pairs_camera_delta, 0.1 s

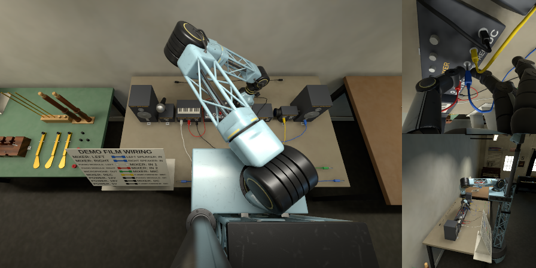R 217 -147 1142, -28 50 82, 33 85 -41, 8, tips 0 -19 175, 30 94 176, 0 12 178, -30 94 176. Base. Head 0 69. Camera 1105, 0 -36 -93

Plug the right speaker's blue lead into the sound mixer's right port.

position x=+0 y=+1 z=+3 grip=-8 thumb thumb_x=+0 thumb_y=+13 thumb_z=-5 index index_x=+0 index_y=+0 index_z=+0 middle middle_x=+0 middle_y=-21 middle_z=-10 ring ring_x=+0 ring_y=+0 ring_z=+0 | base forward=+0 left=+0 turn_left=+0.0 | head pan=+0.0 tilt=-0.1
